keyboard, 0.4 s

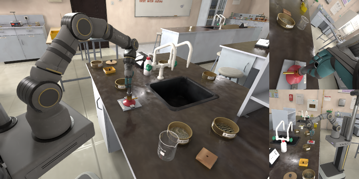R -21 381 666, 1 100 0, -20 0 -98, 12, tips 11 26 104, 19 50 104, 5 51 104. Camera 503, 1 52 85, 100 -2 0

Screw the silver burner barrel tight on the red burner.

> f1 w1 e23 x12
